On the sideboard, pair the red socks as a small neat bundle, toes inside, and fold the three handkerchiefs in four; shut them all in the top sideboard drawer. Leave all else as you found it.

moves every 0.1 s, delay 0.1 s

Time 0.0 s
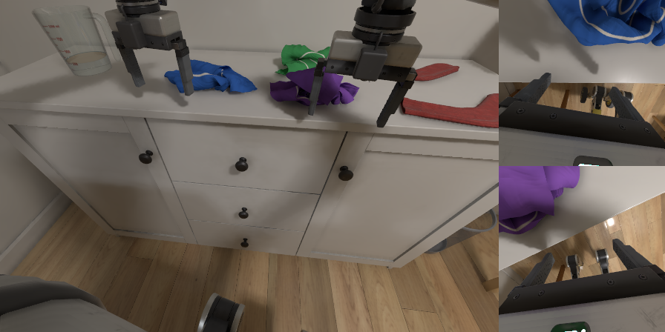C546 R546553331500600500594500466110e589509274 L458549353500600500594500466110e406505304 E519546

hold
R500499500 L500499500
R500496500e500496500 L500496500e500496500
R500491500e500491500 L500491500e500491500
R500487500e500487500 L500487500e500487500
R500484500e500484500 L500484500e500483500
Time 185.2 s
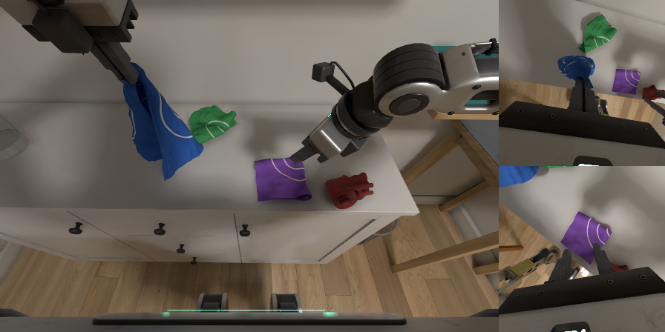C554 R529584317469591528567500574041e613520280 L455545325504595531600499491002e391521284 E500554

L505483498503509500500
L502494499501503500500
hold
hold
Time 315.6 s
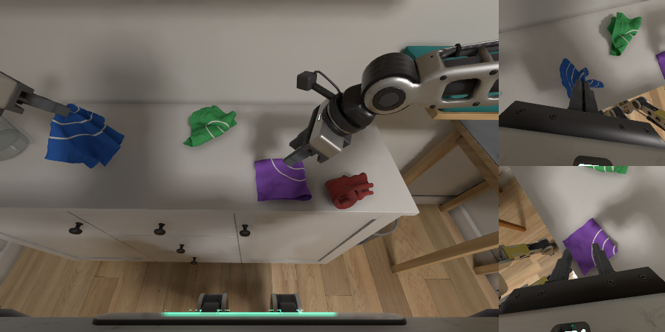C554 R524588320457588517538500593040e610515283 L403572338528586543585499447002e371527244 E500554

L472501507502509499500
L472501507503508499500
L471502507503508499500
L471502507502509499500
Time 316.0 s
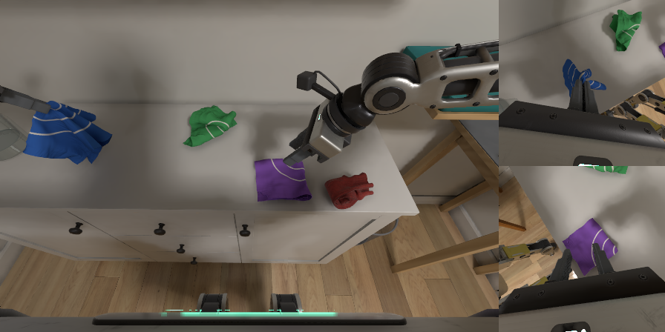C554 R524588320457588517538500593040e610515283 L390573341535583542577499437002e372527245 E500554

L471501507502509500500e504497516
L475502505502508500500e504497514
L492508496503506503500e501500498
L509515486505505506500e496503480
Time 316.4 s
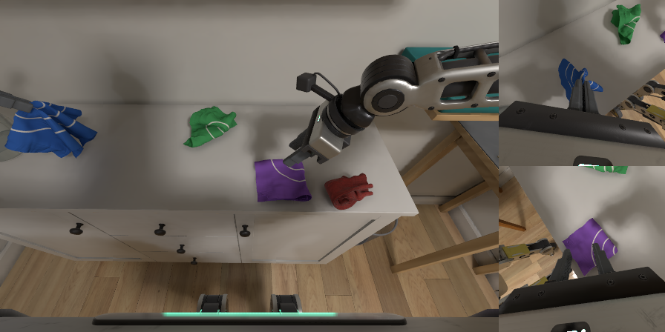C554 R524589320457588517538500593040e610515283 L379574344541582540569501428002e373527251 E500554

L518517480506504508500
L519518479505504508500
L520519480505504507500
L518517482505504506500
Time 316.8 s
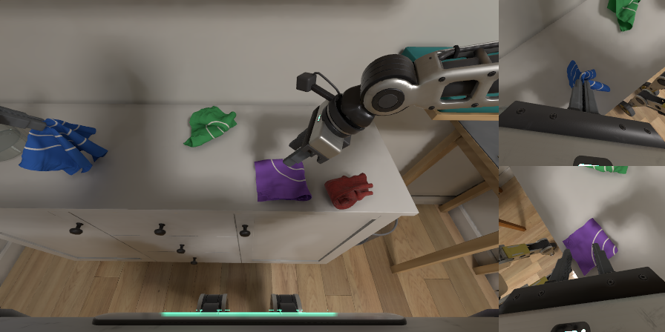C554 R524589320457588517538500593040e610516283 L386582336534583544564514424002e371528241 E500554

L511510488503503504500
L504503496
hold
hold
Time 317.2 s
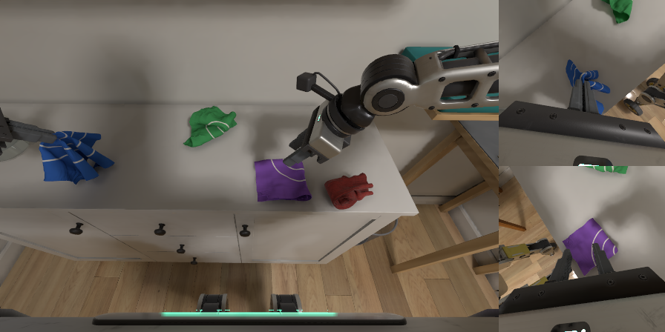C554 R524589320457588517538500593040e610516283 L390585331532583546560520423002e371528235 E500554

hold
hold
hold
hold
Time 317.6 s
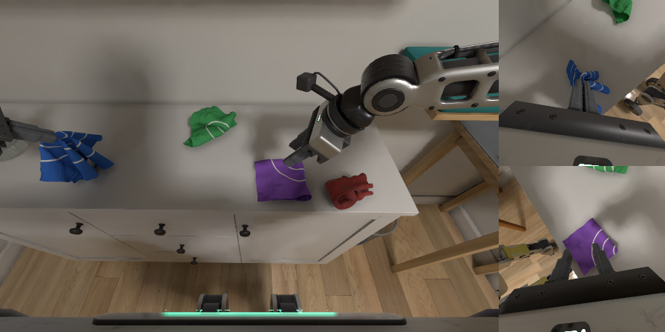C554 R524589320457588517538500593040e610516283 L390585332532583546560520423002e371528235 E500554

hold
hold
hold
hold
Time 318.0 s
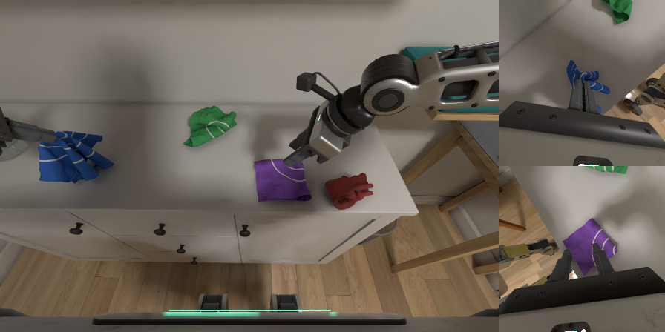C554 R524589320457588517538500593040e610516283 L390585332532583546560520423002e371528235 E500554

hold
hold
hold
R499500500500500501503 L501499500499501500500
R494498498501500503500 L507495501498506499500
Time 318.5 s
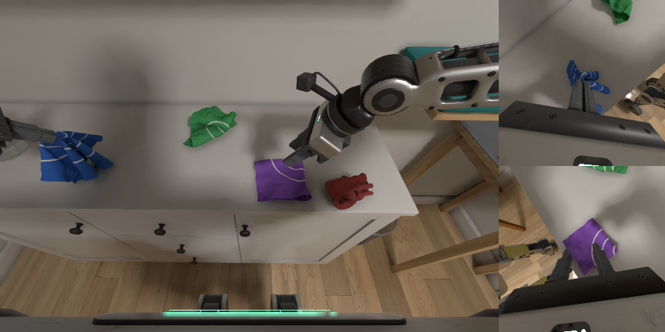C554 R524589320457588517538500593040e610516283 L390585332532583546560520423002e371528235 E500554

R489495496502500505504 L512491502496511499500
R486494495503501506500 L515489502495513498500
R486494496503501506500 L515488502495514498500
R486494496502501506500 L515488502495514498500
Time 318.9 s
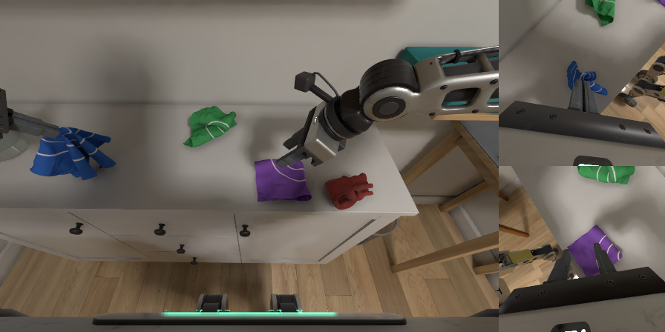C554 R519587319451584521539500592044e610516283 L396582332540584536548514413002e371528240 E500554

R485494496502501506504 L515489502495514498500
R486494495502501506500 L515489502495514498500
R486494495503501506500 L515488502495514498500
R486494496503501506500 L516488502495514498500
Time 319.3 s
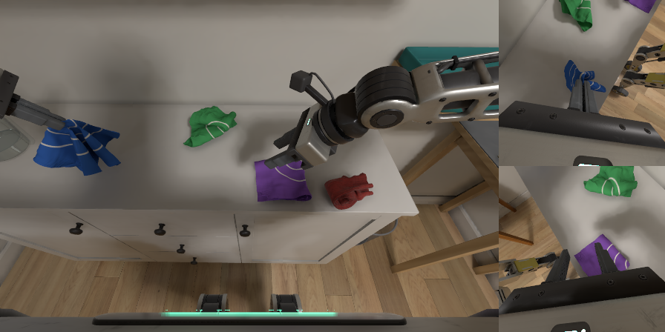C554 R513584317444579524540500592048e610518284 L402576333548585520529506404002e372527249 E500554

R485495496502501506504 L516489502496514498500e507494522
R485496496502501506500 L520494501497513499500e506494518
R485497496502501505500 L524498500499513500500e506495518
R485498496502501505500 L527500500500514501500
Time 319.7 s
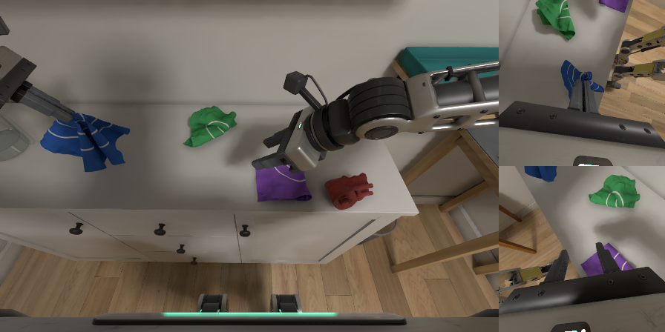C554 R507582315438573528541500591052e609521285 L410573333552585505509500400002e375525258 E500554

R485498497503501505503 L527500500500514501500
R485499497503501505500 L527501499500513501500
R485498497502501505500 L527500499500513500500
R484497496502501505500 L527500499500514500500
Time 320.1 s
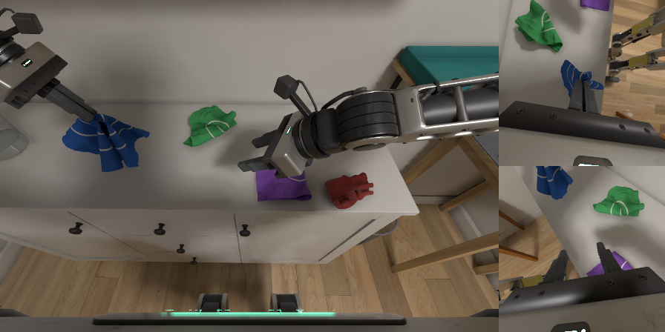C554 R500581314433567532543500590055e607526288 L422572333551586495489500401002e378524265 E500554

R484498496502501504503 L528500500500514501500
R485499496502501504500 L528500500500514501500
R485498497502501505500e493513505 L527500500500513501500
R485498497502501505500e491513505 L526500499500513500500
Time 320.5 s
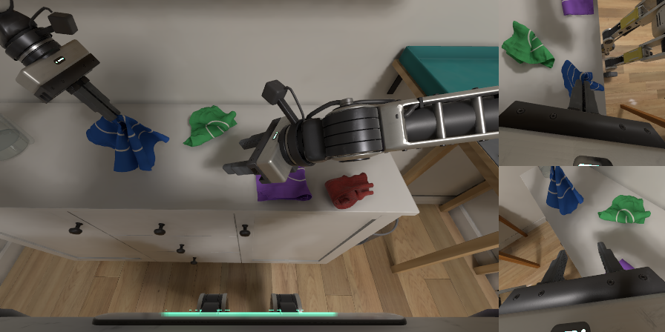C554 R494580312429562534544500590058e604532290 L433572333548586484469500405002e382523273 E500554

R485498497502501504500e491514505 L525500499500513500500
R491499498501501503500e493509503 L516500500500508500500
R497499499501501501503e498504501
R500500499
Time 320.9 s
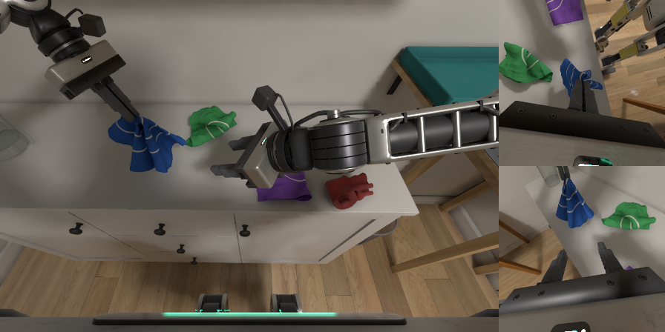C554 R489580312427557537545501589058e600537292 L442573333545587477455500411002e386523279 E500554

hold
L500500500
hold
hold
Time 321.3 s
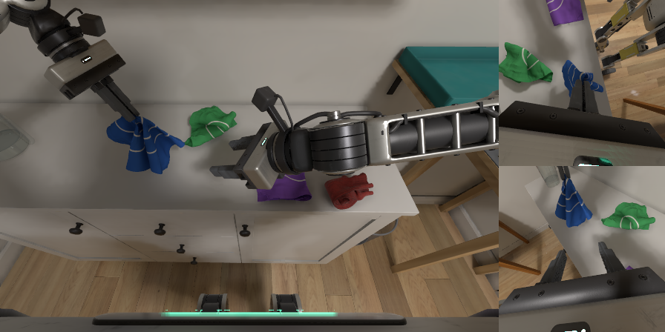C554 R489580311427557537546500589061e600538292 L442573333545586478456500410002e387523279 E500554

hold
hold
hold
hold
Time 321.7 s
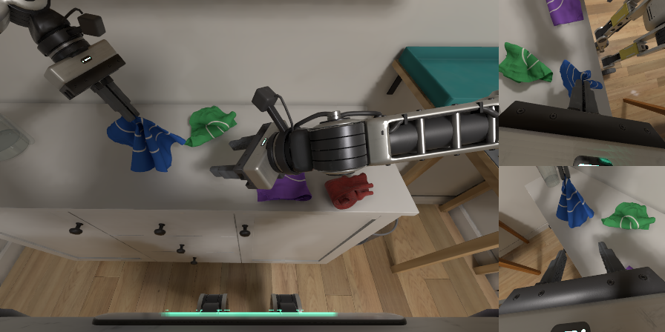C554 R489580311427557537546500589061e600538292 L442573333545586478456500410002e387523279 E500554

hold
hold
hold
hold
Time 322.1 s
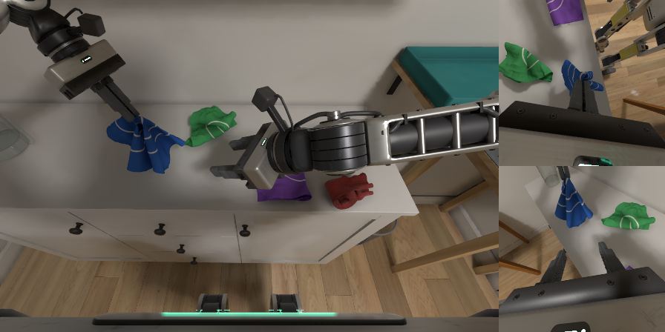C554 R489580311427557537546500589061e600538292 L442573333545586478456500410002e387523279 E500554

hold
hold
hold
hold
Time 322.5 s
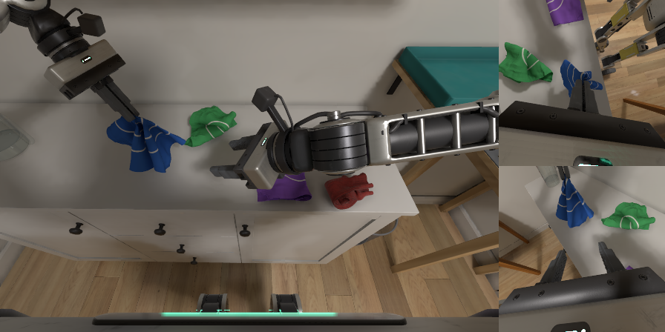C554 R489580311427557537546500589061e600538292 L442573333545586478456500410002e387523279 E500554

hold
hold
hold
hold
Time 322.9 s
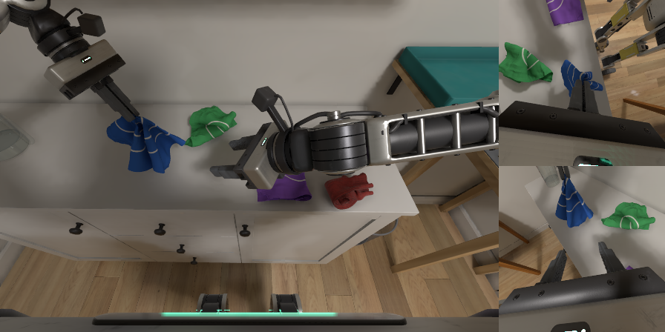C554 R489580311427557537546500589061e600538292 L442573333545586478456500410002e387523279 E500554

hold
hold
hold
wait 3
R490505508505498502495
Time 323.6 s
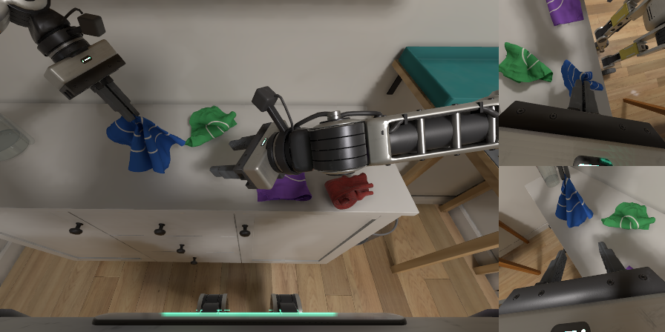C554 R489580311427557537546500589061e600538292 L442573333545586478456500410002e387523279 E500554

R480511517509497504491
R476513520511497506500
R477512520511497506496
R478512520511497505500
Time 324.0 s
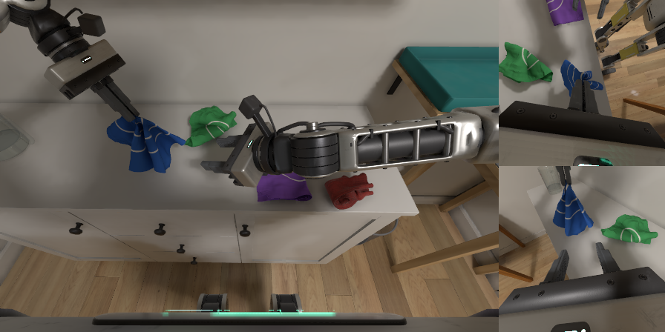C554 R481584318422548541542491590048e596545293 L442573333545586478456500410002e387523279 E500554

R477513520512497505496
R476513520512497506500
R477512520511497506496
R477512520511497506500
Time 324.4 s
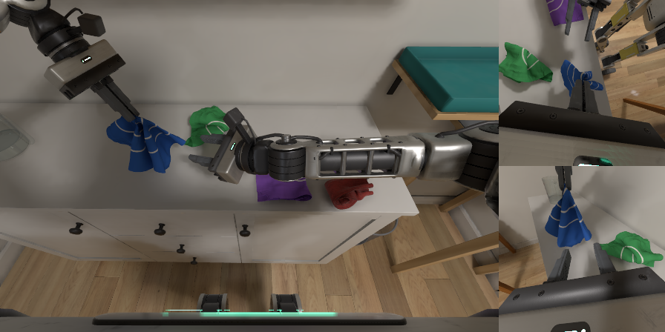C554 R471590327417534544539479590040e588558293 L442573333545586478456500410002e387523279 E500554

R479511519511497505500
R487508511507498503500
R496502504
hold
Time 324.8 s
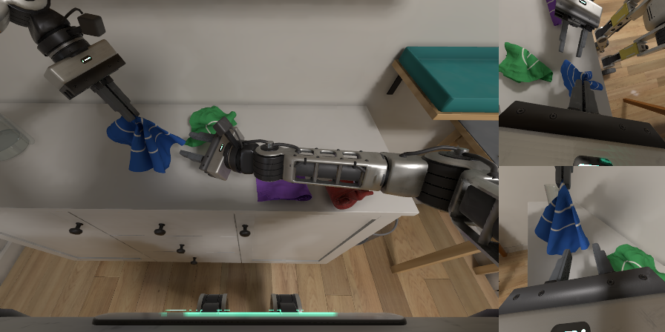C554 R464594333414524545537470588040e580569290 L442573333545586478456500410002e387523279 E500554

hold
R493502504500500500497
R487504508500500500494
R484504509
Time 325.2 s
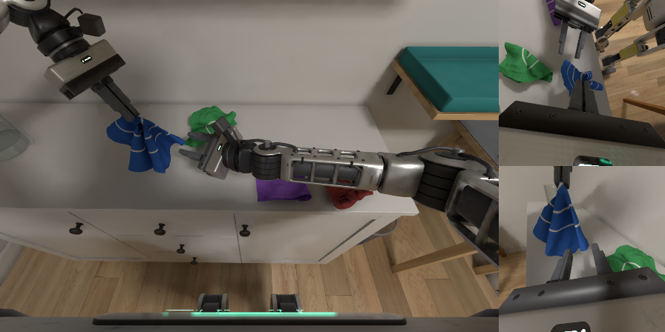C554 R462594334414524545537470588034e579569290 L442573333545586478456500410002e386523280 E500554

R486503509
R491502506
hold
hold
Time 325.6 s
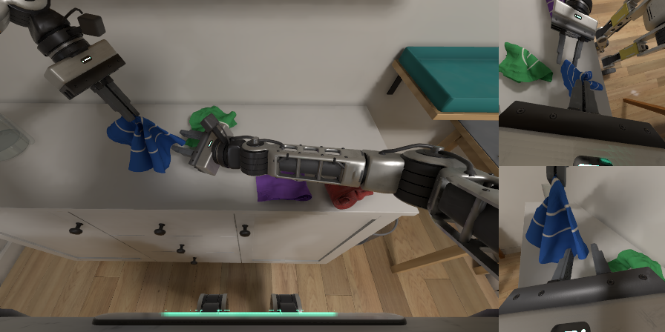C554 R457595338414524545537470588034e573570292 L442573333545586478456500410002e387523279 E500554

hold
hold
hold
R500500500500500500466
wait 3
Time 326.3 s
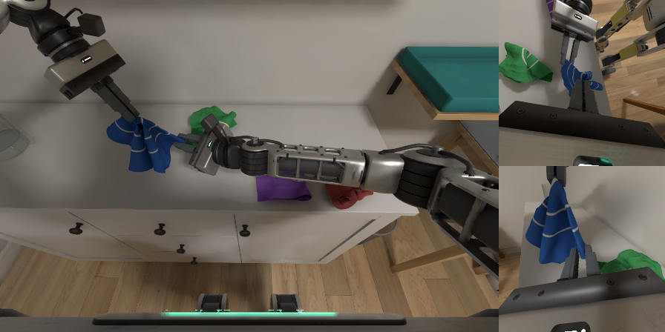C554 R457595337414524545537470588003e573570292 L442573333545586478456500410002e387523279 E500554

hold
hold
hold
hold
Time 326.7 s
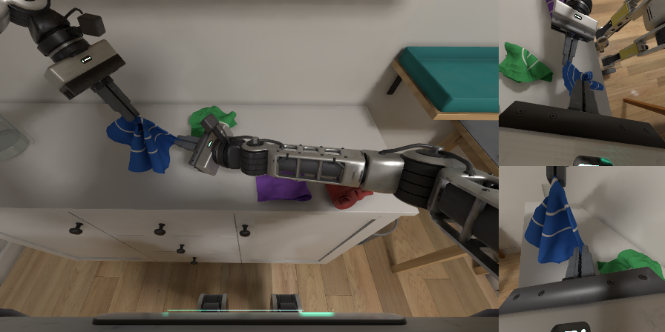C554 R457595337414524545537470588003e573570292 L442573333545586478456500410002e387523279 E500554

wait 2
Re500504497
Re500509493
Re499512491
Re499513490
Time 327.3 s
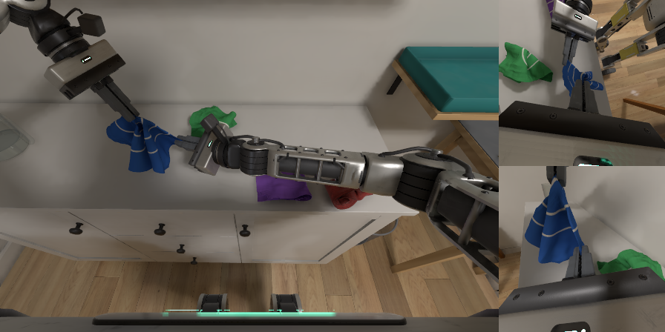C554 R457595337414524545537470588003e572571291 L442573333545586478456500410002e387523279 E500554

Re498514490
Re497514489
Re497513488
Re496513488
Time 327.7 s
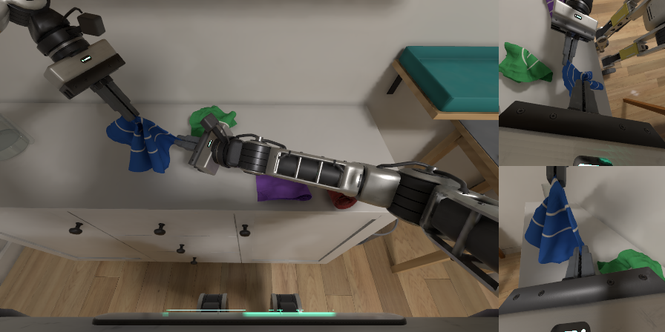C554 R457595337414524545537470588003e572577286 L442573333545586478456500410002e387523279 E500554

Re495514487
R501499499498499498500e498506494 L500500500500502501500
R503498497495497494500 L500500500501504501500
R504497496492496492500 L500500500501505501500
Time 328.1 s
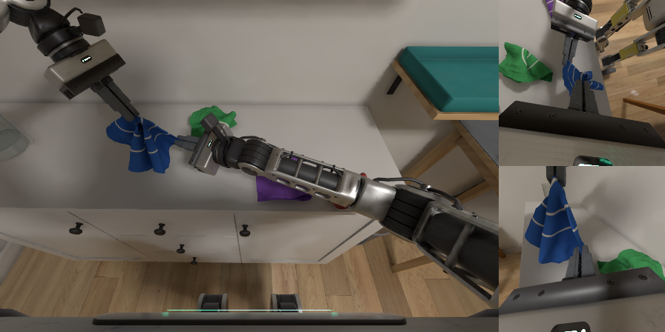C554 R457595337414525544536471589003e570581282 L442573333545587477455500411002e387523280 E500554

R504497495491496491500 L500501500500506500500
R504497494490496491500 L500501500500506500500
R505498494490495490500 L500500500501506501500
R504497494491495491500 L500500500501506501500
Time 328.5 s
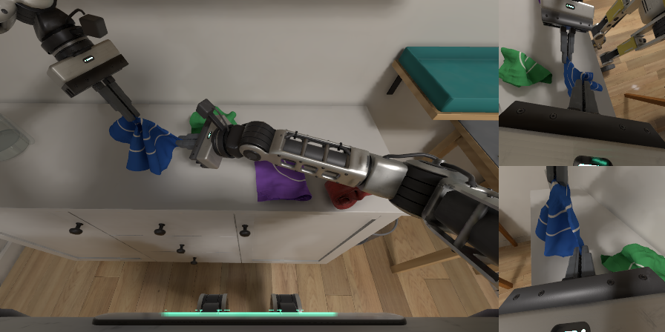C554 R459594335416541535528479594003e573572290 L442573333542587474448500415002e388523281 E500554

R504497494491495491500 L500500500500506501500
R504498495491495491500 L500501500500506501500
R504497495491496491500 L500501500500506501500
R504497494490496491500 L500501500501506500500
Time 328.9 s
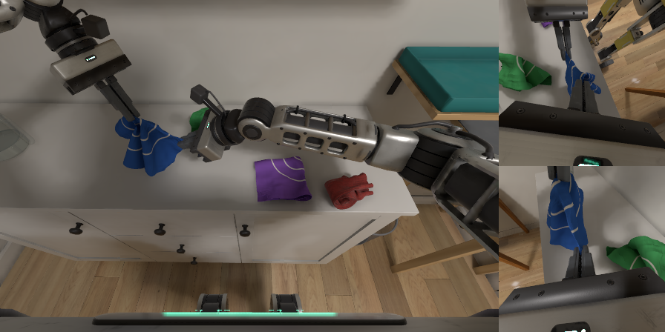C554 R461593333420556522519489597003e573561297 L442573333538588472440500420002e390523283 E500554

R504497495490495491500 L500500500501506500500
R503496494491498492500 L500500500501506501500
R502494491493505493500 L500501500501508502500
R501494489494509494500 L500501500501509501500
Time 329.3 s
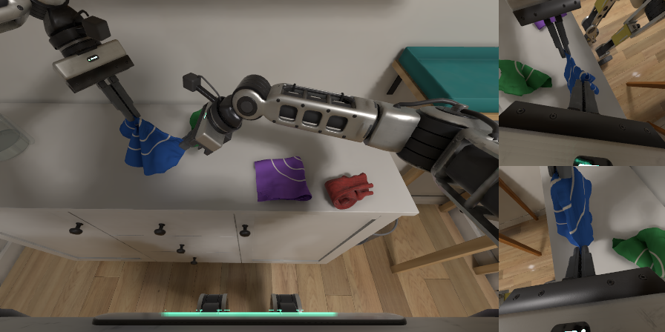C554 R463592330427568510514500599003e570555300 L442573333535588469433501426002e391523285 E500554

R500494490494510494500 L501501500501509501500e506496506
R500494490494510494500 L501502500502509501500
R500493489494511494500 L501501500502510501500
R500493489493511494500 L501501499502510501500
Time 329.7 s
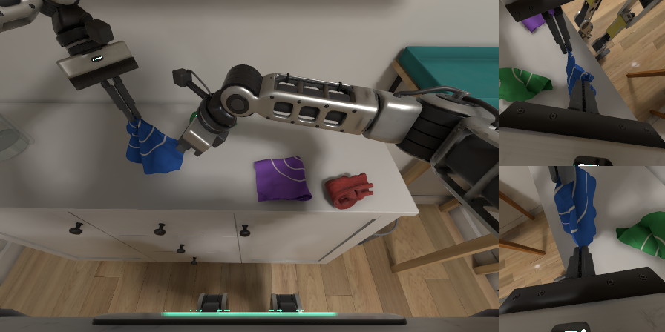C554 R463589326435575513528507596003e568551302 L442574333529590467424501435002e393521287 E500554

R500494489493510494500 L501501500502509502500
R500494490494510495500 L501501500502509502500
R500494489494510495500 L501501500502509501500
R501493490494511494500 L501502500501509501500
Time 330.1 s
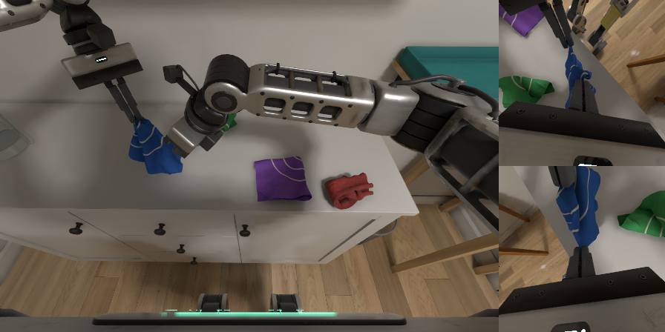C554 R463586321444582515543513589003e565548304 L442574333522591466415501447002e395521288 E500554

R500493489494510494500 L501502500501510501500
R500494489494510494500 L501501500502510501500
R500494489494510494500 L501501500502509501500
R498495490494511496500 L501501501502509501500
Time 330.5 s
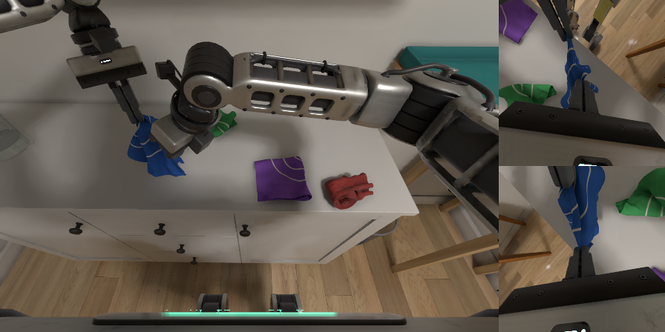C554 R463583317454587515558516580003e560545305 L443575332516592465409501459002e397521290 E500554

R495498493494511500500 L501502501502509499500
R492500495495512504500 L501502501502508498500
R491500495495512505500e495503499 L501502501502508497500
R491499494495512505500 L501502501501509497500
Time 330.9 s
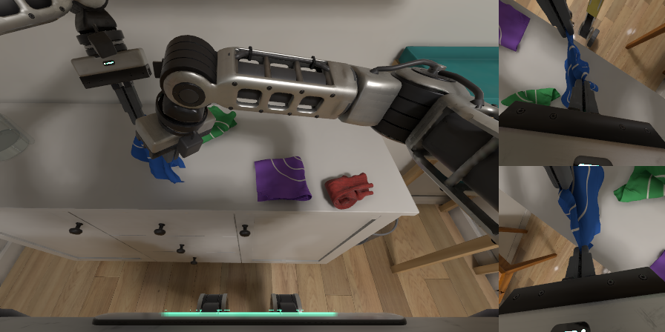C554 R461582314457589516570522568003e556545305 L443576333513593466404502471002e398522291 E500554

R491500495496512504500 L501502501501509497500
R490500495496512504500 L501502501502508497500e501498501
R490499496496512504500 L501502501502508497500
R491499496496512505500 L502502500502509497500
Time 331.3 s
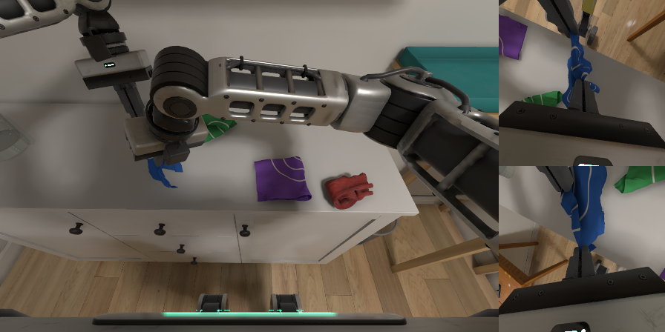C554 R457582311454587518579531553003e553547305 L444577333512593466402507484002e398522291 E500554

R491500495495512505500 L502502501501509497500
R491500495495512505500 L501502501501509498500
R491500495496512505500 L501502501501509498500
R491499495496511504500 L502502500502509497500
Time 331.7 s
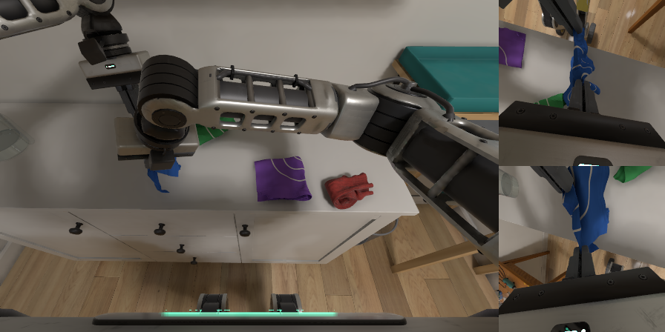C554 R453582309452585520585540535003e550550303 L444577333512593466401511497002e399522292 E500554

R491499495496511504500 L502502501502508497500
R491500495496512505500 L501502501502508497500
R491500494495512505500 L501502501502508497500
R493500496496509503500 L501502501501507498500
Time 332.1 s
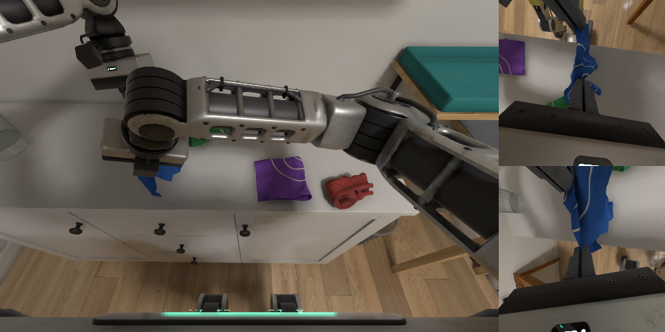C554 R449581307450583524586547518003e546553302 L445578334511594467402516510002e399523292 E500554

R496500497
hold
hold
hold
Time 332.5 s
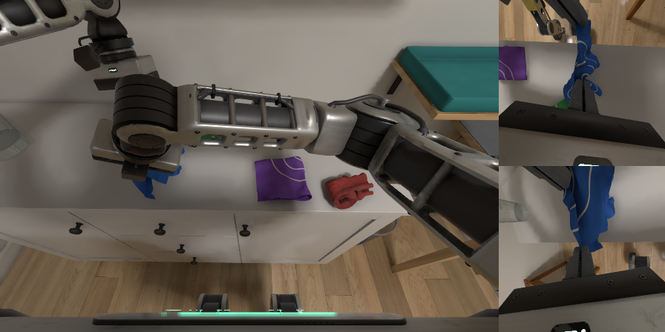C554 R447581307450582526586550509003e544554301 L446579334511594466403517517002e399524292 E500554

hold
hold
hold
hold
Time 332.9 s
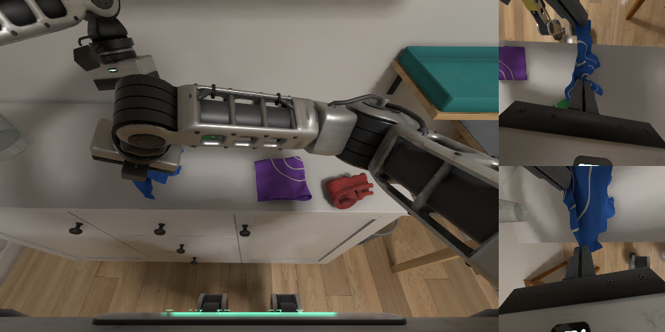C554 R447581307450582526586550509003e544554301 L446579334511594466403517517002e399524292 E500554

hold
hold
R502507498499502503500 L505507500500501501500
R504515497499505505500e512512497 L510514499499503501500
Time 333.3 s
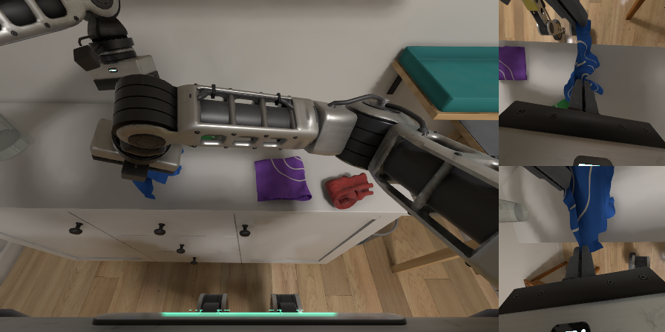C554 R447581307450582526586550509003e544554301 L446579334511594466403517517002e399524292 E500554

R506518497500506506500 L512518499498503502500
R506517497500506506500 L512517499498503502500
R505518496499505507500 L512517498497503502500
R506517497499505506500 L512516499498503502500e514503510
